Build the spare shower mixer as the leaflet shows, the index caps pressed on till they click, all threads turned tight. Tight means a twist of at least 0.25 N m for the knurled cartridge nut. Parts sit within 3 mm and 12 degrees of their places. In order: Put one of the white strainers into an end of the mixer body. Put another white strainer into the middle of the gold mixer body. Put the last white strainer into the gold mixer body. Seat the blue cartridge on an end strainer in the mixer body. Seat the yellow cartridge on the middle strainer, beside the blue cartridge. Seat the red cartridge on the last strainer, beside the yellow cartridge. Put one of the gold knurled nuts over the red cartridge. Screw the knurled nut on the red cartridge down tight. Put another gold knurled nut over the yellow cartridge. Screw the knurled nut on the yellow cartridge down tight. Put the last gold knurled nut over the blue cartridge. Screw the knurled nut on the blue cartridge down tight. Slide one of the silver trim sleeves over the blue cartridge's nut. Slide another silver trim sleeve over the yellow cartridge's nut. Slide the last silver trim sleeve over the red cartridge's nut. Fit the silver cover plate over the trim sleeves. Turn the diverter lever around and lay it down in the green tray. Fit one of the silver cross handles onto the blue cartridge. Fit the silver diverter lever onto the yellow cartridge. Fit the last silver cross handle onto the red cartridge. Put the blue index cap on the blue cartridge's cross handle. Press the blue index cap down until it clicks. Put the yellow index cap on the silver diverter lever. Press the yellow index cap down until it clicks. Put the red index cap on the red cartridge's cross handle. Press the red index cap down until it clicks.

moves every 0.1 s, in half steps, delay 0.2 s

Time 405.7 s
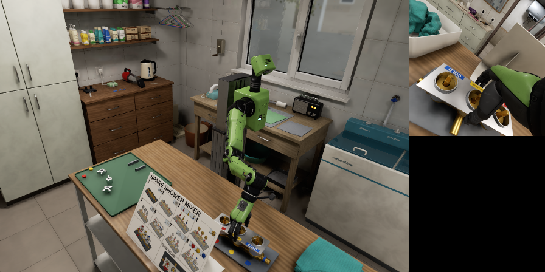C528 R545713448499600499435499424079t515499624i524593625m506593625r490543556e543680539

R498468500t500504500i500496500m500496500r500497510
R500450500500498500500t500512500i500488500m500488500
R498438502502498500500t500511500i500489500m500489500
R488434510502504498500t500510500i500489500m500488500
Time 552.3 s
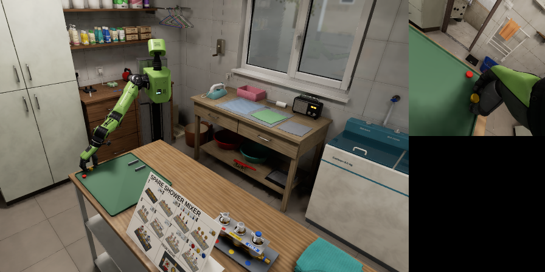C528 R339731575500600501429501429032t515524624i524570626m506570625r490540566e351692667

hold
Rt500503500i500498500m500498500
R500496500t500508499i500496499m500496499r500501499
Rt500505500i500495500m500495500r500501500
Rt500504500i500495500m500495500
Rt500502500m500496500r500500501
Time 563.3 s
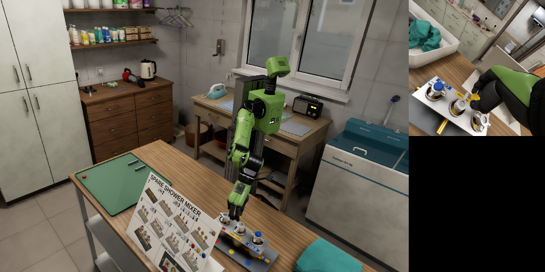C528 R541692449500600500441500419015t516531624i524561625m506562625r490543556e549674537

R512506500500498500500
R522514500500496500500
R524524500t499512497i499495499m500492497
R516528500
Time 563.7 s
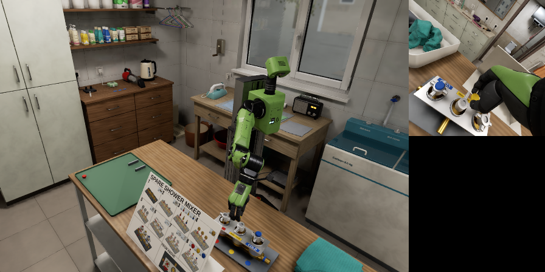C528 R542693449500600500442500419015t516531624i524561625m506562625r490543556e549675537

R508522500
R504514500
R502506500
hold
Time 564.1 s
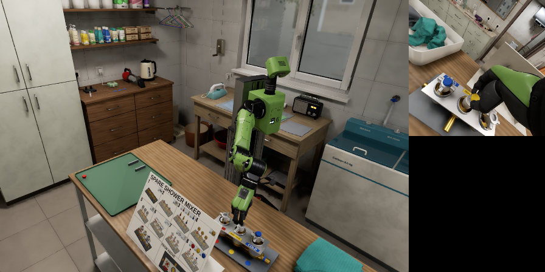C528 R545698449500600500443500418016t515531624i524561625m506562625r490543556e550678538

R500500500
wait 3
R500502500
R500504500
R500506502
R500506502
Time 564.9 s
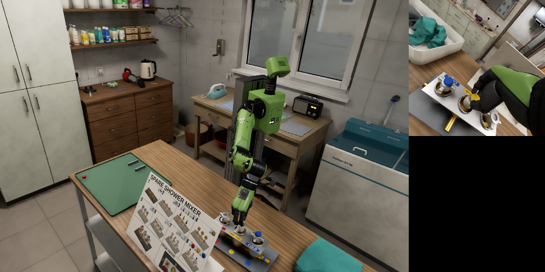C528 R545699449500600500443500418016t515531624i524561625m506562625r490543556e550679538

R500506500
hold
hold
hold
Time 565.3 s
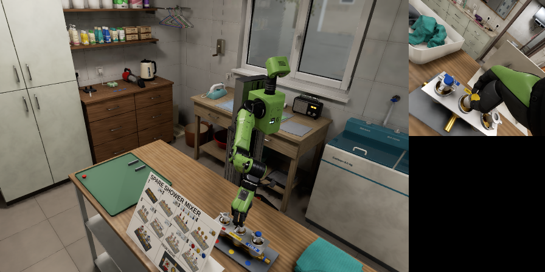C528 R545700449500600500442500418016t515531624i524561625m506562625r490543556e550679538

R502498500t501513496
R502492500
R500492500
hold
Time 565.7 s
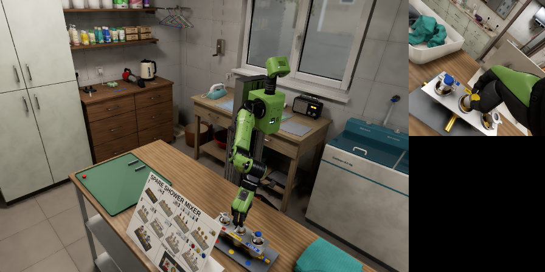C528 R545700449500600500442500418016t515531624i524561625m506562625r490543556e550679538

hold
hold
hold
R502500500
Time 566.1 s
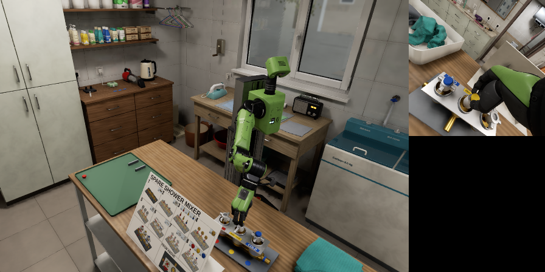C528 R545699449500600500443500418015t515531624i524561625m506562625r490543556e550679538

hold
R502504500
R502506500
R500506500
R500506500
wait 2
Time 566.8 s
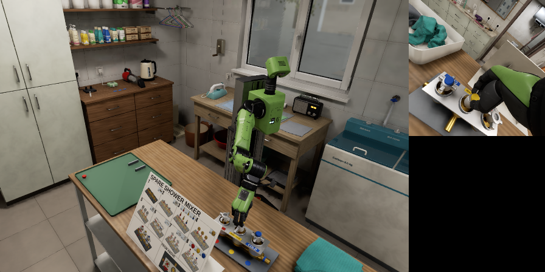C528 R545700449500600500443500418015t515531624i524561625m506562625r490543556e550679538

hold
Rt500506498i499497499m500496498
Rt500499500i500499500m500499500
Rt500499500i500502500m500502500
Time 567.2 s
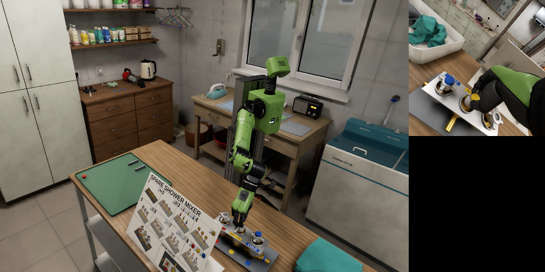C528 R545701449500600500443500418015t515531624i524561625m506562625r490543556e550679538

Rt500498500i500503500m500503500
Rt500497500i500505500m500504500
Rt500495500i500507500m500505500r500499502
Rt500497500i500505500r500499505
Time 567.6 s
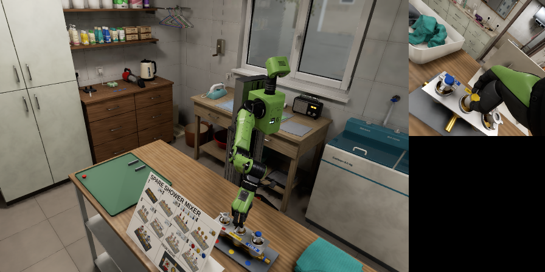C528 R545701449500600500443500418019t515529624i524563625m506564625r490543556e550679538

Rr500499505
Rr500499506
Rr500499505
R500498500r500499505
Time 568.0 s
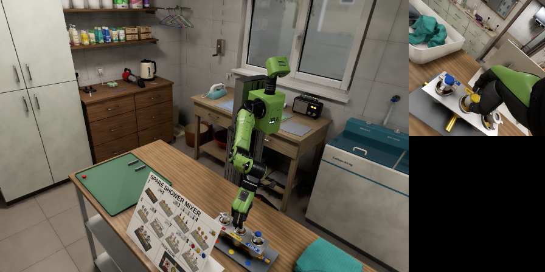C528 R545701449500600500443500418029t515525624i524569625m506569625r490542560e550679538

R500496500
R500494500
R498490500
R498486500
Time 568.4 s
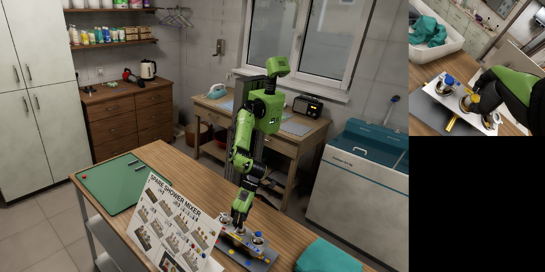C528 R545700449500600500443500418029t515525624i524569625m506569625r490540566e550679538

R500486500500498500500
R500490498
hold
hold
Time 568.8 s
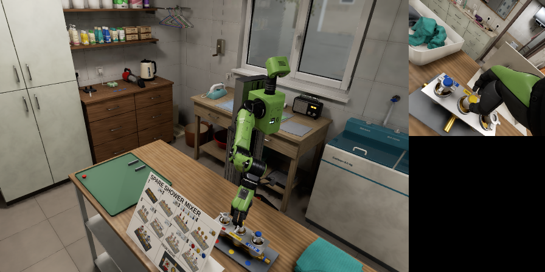C528 R545698449500600500443500418029t515525624i524569625m506569625r490540566e550678538

Rt500504500i500496500m500496500
Ri500495500m500495500
Rt500504500i500495500m500495500
Rt500504500i500495500m500495500
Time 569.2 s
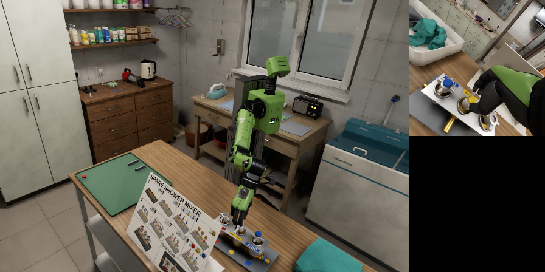C528 R545697449500600500443500418026t515527624i524567625m506567625r490540566e550677537

Ri500495500m500495500
Rt500503500i500495500m500495500
Rt500504500i500494500m500495500
Ri500494500m500495500
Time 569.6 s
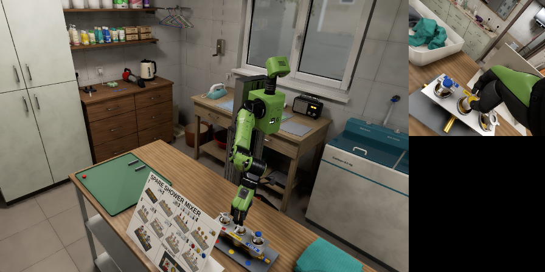C528 R545697449500600500443500418015t515531624i524561626m506561625r490540566e550677537

Rt500504500i500494500m500495500
Rt500504500i500494500m500495500
Rt500504500m500495500
Rt500504500
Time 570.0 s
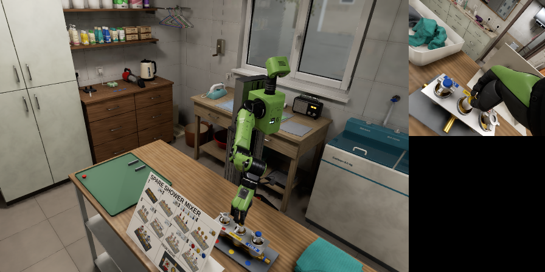C528 R545697449500600500443500418004t515535624i524554626m506555626r490540566e550677537

Rt499504500
Rt499504500
Rt500501499i499499499m500499499
Rt501508497i498495498m500496498r500500499
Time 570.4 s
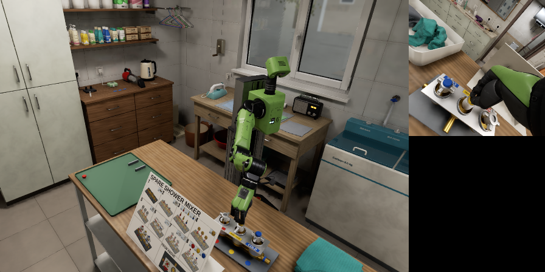C528 R545697449500600500443500418000t515540624i524551626m506551626r490540566e551677537

Rt502515494i498492497m499492496r500500497
Ri498493497
R500504502t500505499i499498499m500498499r500500497
R500508502t500502500m501500500r500500497
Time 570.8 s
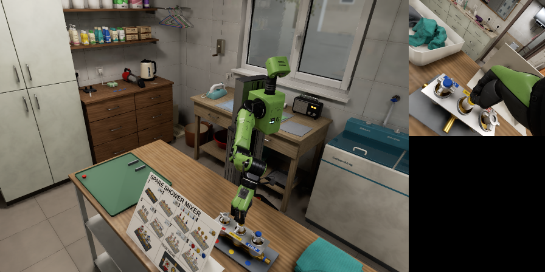C528 R545697449500600500443500418000t515542623i524549625m506549625r490540564e551677537

R500510500500502500500r500500497
R502510500i500498499r500501498
R500516500t501510496i499495498m499495497
R500520498t502517492i498491496m499492495r500501499
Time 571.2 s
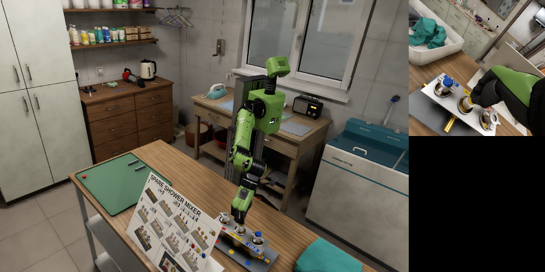C528 R545698449500600500443500418000t515541624i523550625m506550625r490540561e550678538

R500524498t502520491i497490496m499491495r500501498
R500526498r500501497
R498530498502502500500
R498536498r500501498
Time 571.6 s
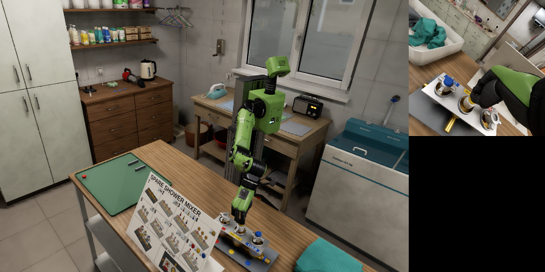C528 R545699449500600499443499418000t515543623i523549625m506549624r490542559e550678538

R498506496502500500500
hold
R498506496
hold
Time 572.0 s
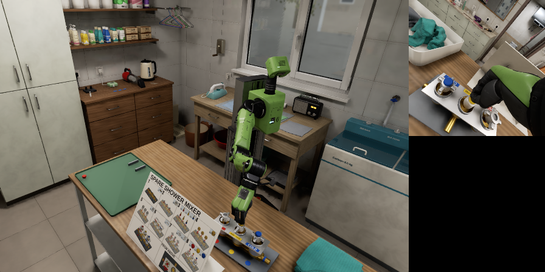C528 R545699449500600499442499418000t515543623i523549625m506549624r490543556e550679538

hold
hold
R498498502502500500500
R500488502502498500500t502517493
